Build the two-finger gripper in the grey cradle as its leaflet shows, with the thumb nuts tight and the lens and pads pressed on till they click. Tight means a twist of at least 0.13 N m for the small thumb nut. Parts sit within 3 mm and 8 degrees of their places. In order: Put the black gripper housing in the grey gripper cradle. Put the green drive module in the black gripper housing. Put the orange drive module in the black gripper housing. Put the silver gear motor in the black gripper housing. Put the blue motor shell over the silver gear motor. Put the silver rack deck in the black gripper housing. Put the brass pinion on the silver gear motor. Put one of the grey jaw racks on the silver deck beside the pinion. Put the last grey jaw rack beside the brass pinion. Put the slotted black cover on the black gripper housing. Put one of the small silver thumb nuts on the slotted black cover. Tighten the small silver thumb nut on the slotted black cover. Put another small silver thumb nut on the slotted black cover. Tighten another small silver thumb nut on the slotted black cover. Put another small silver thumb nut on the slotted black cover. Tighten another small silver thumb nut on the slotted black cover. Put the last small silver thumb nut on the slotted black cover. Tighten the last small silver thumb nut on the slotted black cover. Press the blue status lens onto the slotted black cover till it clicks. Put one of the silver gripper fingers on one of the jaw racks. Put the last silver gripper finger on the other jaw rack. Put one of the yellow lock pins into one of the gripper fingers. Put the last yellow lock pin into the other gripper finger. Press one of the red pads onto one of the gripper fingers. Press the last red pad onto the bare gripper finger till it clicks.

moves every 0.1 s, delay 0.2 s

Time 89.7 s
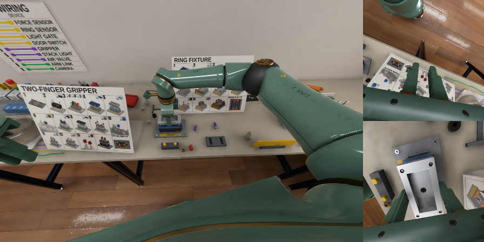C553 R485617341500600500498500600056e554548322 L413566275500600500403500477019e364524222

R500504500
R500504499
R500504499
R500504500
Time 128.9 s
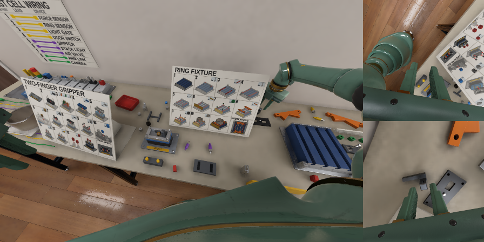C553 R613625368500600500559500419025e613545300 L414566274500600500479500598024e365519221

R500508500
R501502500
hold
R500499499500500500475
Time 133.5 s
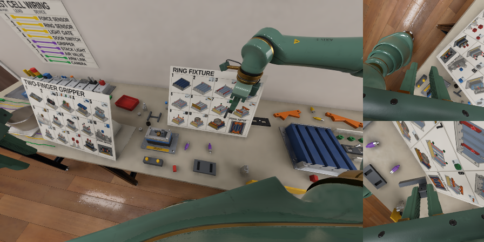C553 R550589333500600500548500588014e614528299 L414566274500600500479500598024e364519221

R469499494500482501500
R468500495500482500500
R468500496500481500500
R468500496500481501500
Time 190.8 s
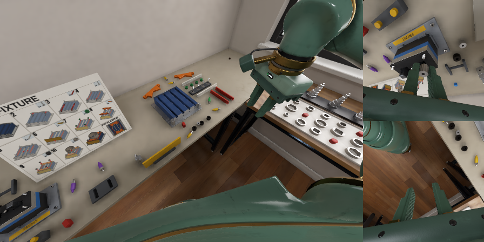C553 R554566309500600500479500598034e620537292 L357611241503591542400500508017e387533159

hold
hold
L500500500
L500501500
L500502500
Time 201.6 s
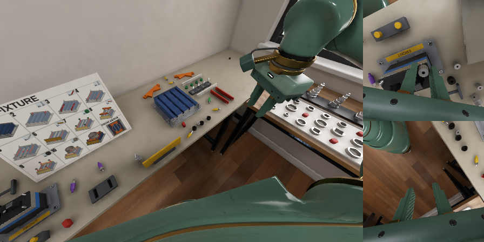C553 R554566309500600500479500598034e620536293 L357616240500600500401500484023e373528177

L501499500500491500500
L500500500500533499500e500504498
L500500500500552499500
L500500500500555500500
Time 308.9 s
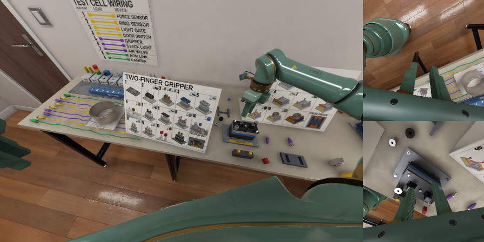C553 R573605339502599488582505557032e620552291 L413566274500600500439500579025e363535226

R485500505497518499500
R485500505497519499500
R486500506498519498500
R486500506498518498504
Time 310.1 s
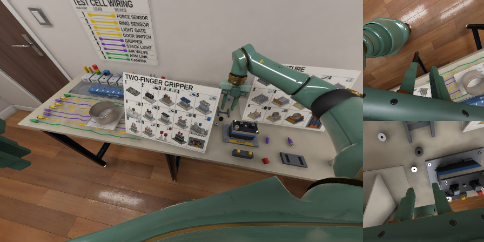C553 R552607348495597476598500479033e602559305 L413566274500600500439500579025e363535226

R500543500
R501533499
R501519499
hold
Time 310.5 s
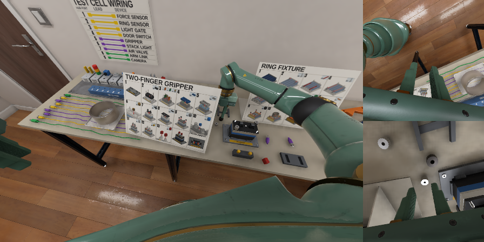C553 R548624350495597476598500478030e596567306 L413566274500600500439500579025e363535226

hold
hold
R500505494
R499511489
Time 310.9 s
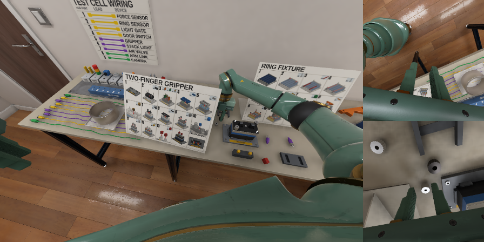C553 R548629350495597477598500478030e595570305 L413566274500600500439500579025e363535226

R499515490
R500516494
R500510496
R500503499
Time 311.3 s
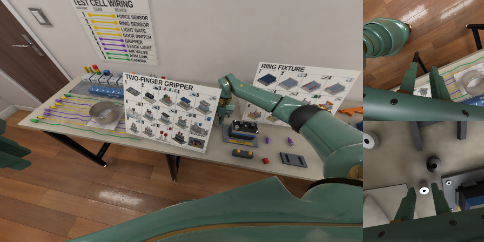C553 R547634347495597477598500478030e596572303 L413566274500600500439500579025e363535226

hold
R500500499499500500470
hold
hold
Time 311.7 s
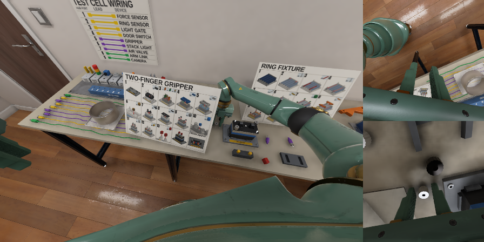C553 R547636346495597477598500478030e596573303 L413566274500600500439500579025e363535226

hold
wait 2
R500487500
R502473500501499500500
R510463502501496500500
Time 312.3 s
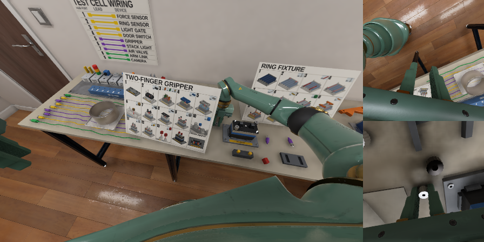C553 R547636345495597476598500478017e596573303 L413566274500600500439500579025e363535226

R517457503500492500500
R520455503500488500500
R520455502500485500500
R520456496500484500500
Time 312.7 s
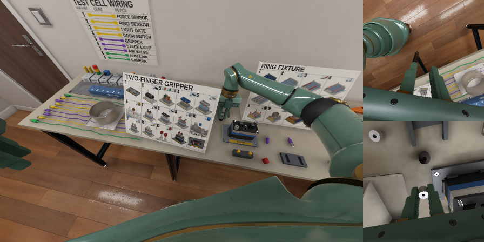C553 R552619347497597477599500487017e601565304 L413566274500600500439500579025e363535226

R521460488500483500500
R527471478499483500500
R533483471499483500500
R537495468499483500500
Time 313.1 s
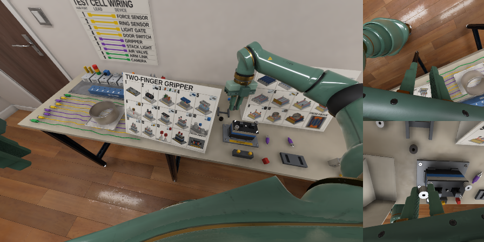C553 R562601343502598479599500512017e609553302 L413566274500600500439500579025e363535226

R537505468499483499500
R534514470498484499500
R529519473498485500500
R521520480499488500500
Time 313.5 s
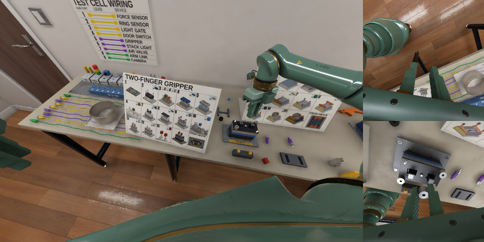C553 R577601330508598480593500536017e621546290 L413566274500600500439500579025e363535226

R513518487499491500500
R506511494500495500500
R501503499500498500500
R500500500
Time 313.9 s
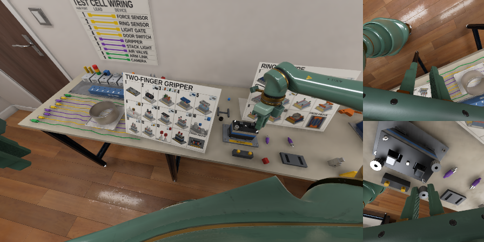C553 R585609322512597479586501551017e627545281 L413566274500600500439500579025e363535226

hold
hold
R500501500
R500504500
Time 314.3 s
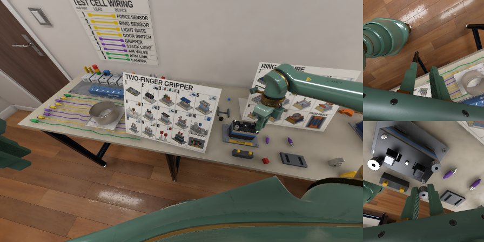C553 R585610322512597480585501552017e627545280 L413566274500600500439500579025e363535226

R500505499
R501505499501500500500
R501504499
R500504500
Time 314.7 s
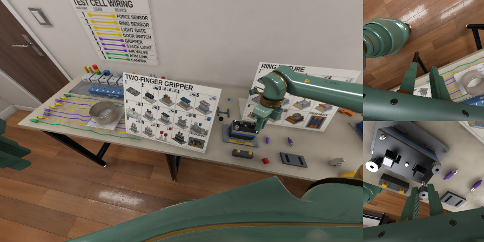C553 R585611322512597480585501552017e627545280 L413566274500600500439500579025e363535226

R500504500
R500504500
R500503499
R500503499
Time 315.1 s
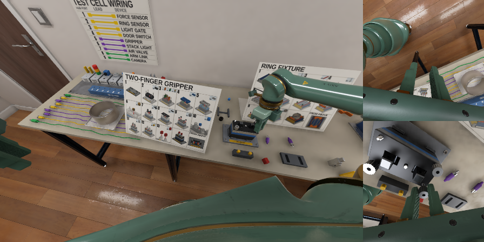C553 R585613322512597480585500552017e627546280 L413566274500600500439500579025e363535226

R500505499
R500500500
hold
hold
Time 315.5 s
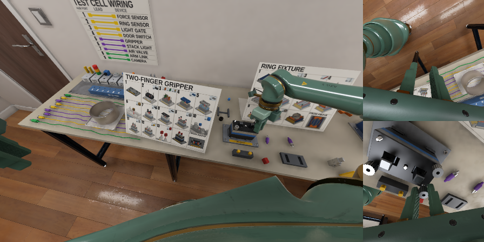C553 R585614323512597481585500552017e627546281 L413567274500600500439500579025e363535227

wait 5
R500500499
hold
R499501500
hold
hold
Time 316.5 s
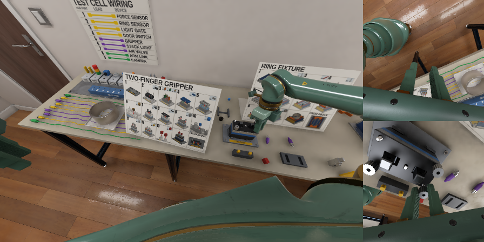C553 R585614322512597480585500552017e627546280 L413566274500600500439500579025e363535226

R498501500
hold
R499502500
R500502500
R501502500
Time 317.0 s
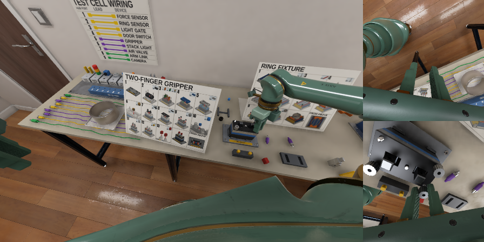C553 R585614323512597480585500552017e627546281 L413566274500600500439500579025e363535227

R501503500
R501505500
R501500500
hold
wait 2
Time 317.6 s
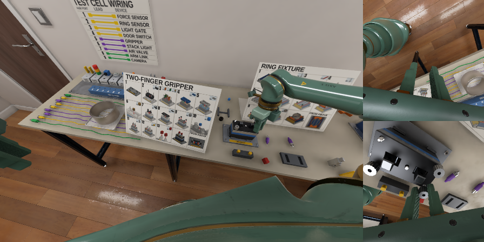C553 R585614323512597480585500552017e627546281 L413567274500600500439500579025e363535227

hold
hold
hold
R501499499
hold
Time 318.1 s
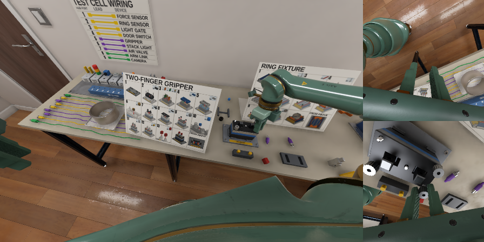C553 R585614322512597480585500552017e627546281 L413566274500600500439500579025e363535226

R501498498
hold
R500500499
R500502500
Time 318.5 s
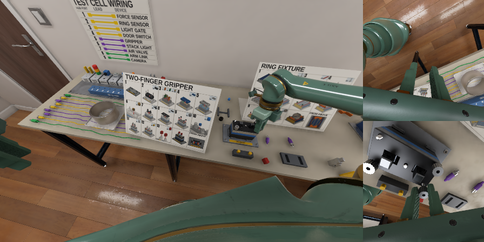C553 R585613322512597480585500552017e627546280 L413566274500600500439500579025e363535226

hold
R499500501
hold
hold
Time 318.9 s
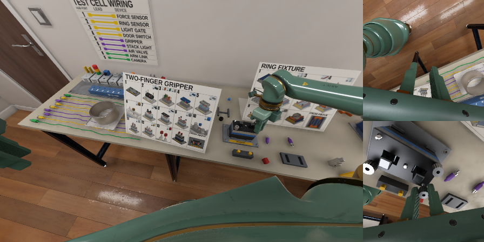C553 R585614322512597480585500552017e627546280 L413566274500600500439500579025e363535226

R500500501
R499500501
R499500501
R499500502
hold
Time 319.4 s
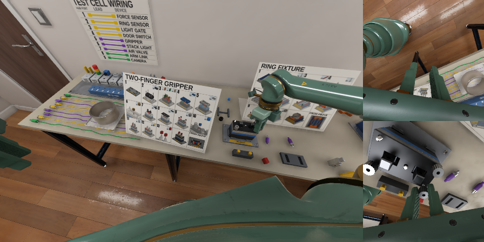C553 R585614322512597480585500552017e627546281 L413566274500600500439500579025e363535227

hold
hold
R500501499
R501502498
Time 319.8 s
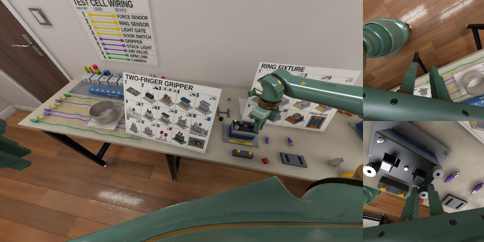C553 R585614323512597480585500552017e627546281 L413566274500600500439500579025e363535226

hold
R501504497
R501500499
hold
hold
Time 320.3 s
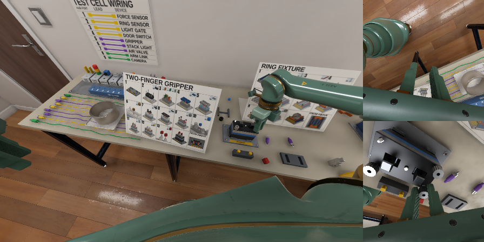C553 R585614323512597481585500552017e627546281 L413566274500600500439500579025e363535226

R500500499
hold
hold
R500494499
R500490499
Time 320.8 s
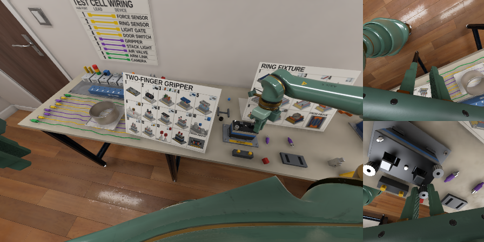C553 R585614323512597480585500552017e627546281 L413566274500600500439500579025e363535226

R501492500
hold
R500499500
hold
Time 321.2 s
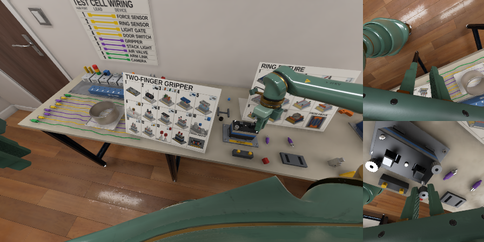C553 R585611323512597480585500552017e627545280 L413566274500600500439500579025e363535227

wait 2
R500501500
R500503500
R500504499
R501504499501500500500
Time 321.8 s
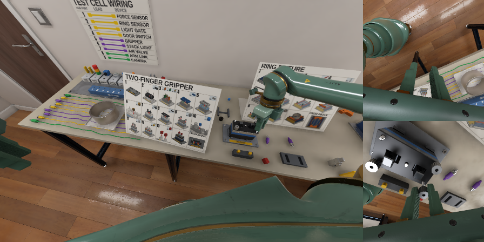C553 R585611323512597480585500552017e627545280 L413566274500600500439500579025e363535226

R501504499
R500503499
R500503499
R500503500
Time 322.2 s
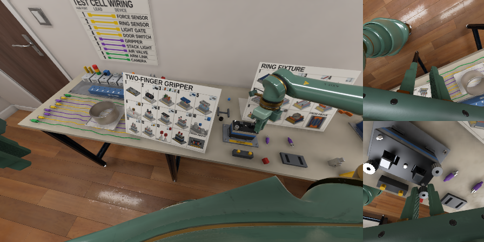C553 R585613322512597481585500552017e627546280 L413566274500600500439500579025e363535226

R500503500
R500504500
R500505500
R500505500
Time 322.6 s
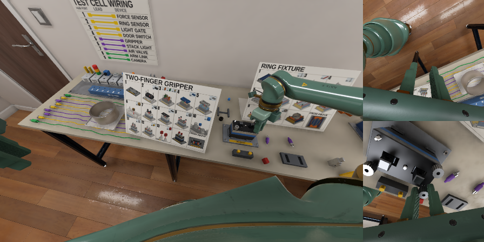C553 R585615322512598481585500552017e627546280 L413566274500600500439500579025e363535227

R500500500
hold
hold
hold
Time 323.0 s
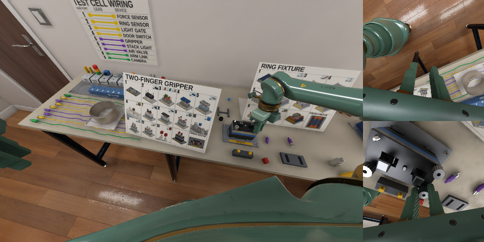C553 R585616322512597481585500552017e627546280 L413566274500600500439500579025e363535226

hold
hold
R500500500500500500515
R499500501500500500507
hold
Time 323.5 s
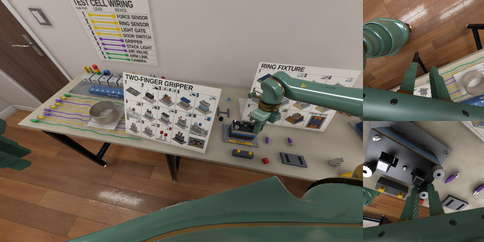C553 R585616322512597481585500552018e627546280 L413566274500600500439500579025e363535227

R500499500503497503500
R500499499506493505500
R500499498507491506500
R500499500508491506500
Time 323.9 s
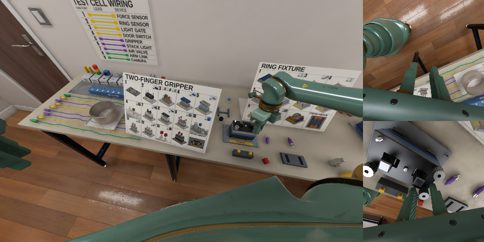C553 R585616322510598484584501555024e628546279 L413566274500600500439500579025e363535226

R500499500508492506500
R500500499507492506500
R500499499505494504500
hold
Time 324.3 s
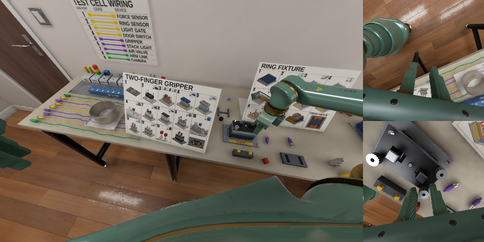C553 R585616322503600497576500565024e631542273 L413566274500600500439500579025e363535226

R500500500
hold
hold
hold
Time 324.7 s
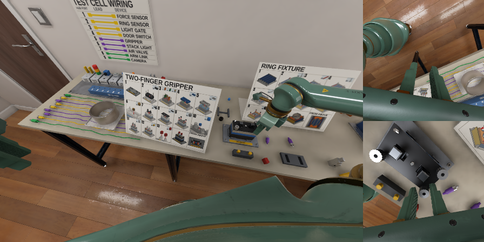C553 R585616322500600500573500568024e632540270 L413566274500600500439500579025e363535226

R500500500500519501489
R500500500500539501500
R500499500500545500500
R500499500500546499500
R500499500500546500500
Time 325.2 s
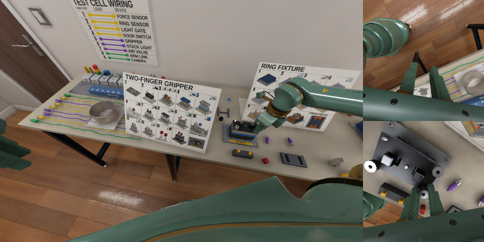C553 R585616322499600500589501545017e632540270 L413566274500600500439500579025e363535226

R500499499501539500506
R500499499500503500500
R499499499500465500500
R499500500500448500500
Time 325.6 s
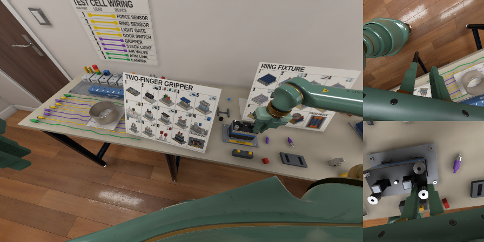C553 R585616322500600500598500480017e632540270 L413566274500600500439500579025e363535226

R500500500500445500500
R501500500500445500500
R501499500500445500500
R500499500500445500500
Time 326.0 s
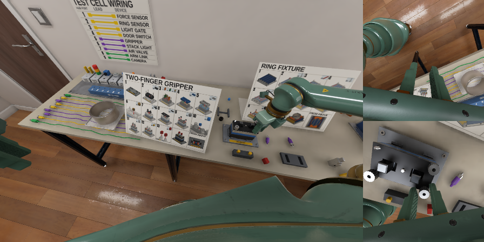C553 R585616322500600500589500545023e632540270 L413566274500600500439500579025e363535226

R500500499500453500489
R500500499500491500500
R500500500500533500500
R500500500500552500500
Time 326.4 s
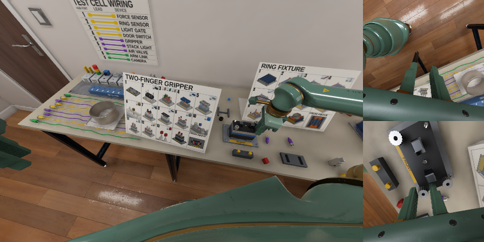C553 R585616322500600500531500595019e632540270 L413566274500600500439500579025e363535226

R500500500500555500500
R500500500500555500500
R500500500500555500500
R500499500500555500500
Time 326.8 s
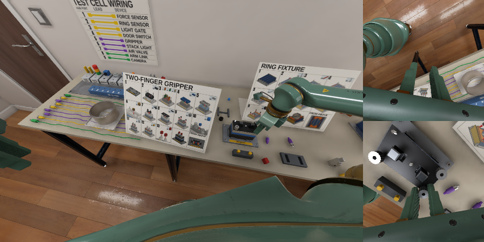C553 R585616322500600500582500558017e632540270 L413566274500600500439500579025e363535226

R500499500500547500515
R499499499500508500506
R499500499500467500500
R500500500500449500500
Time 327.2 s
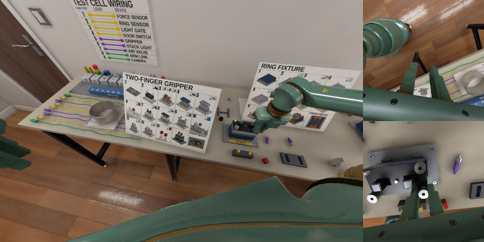C553 R585616322500600500598500483022e632540270 L413566274500600500439500579025e363535226

R501500500500445500500
R501500500500445500500
R500499500500445500500
R500499500500445500500
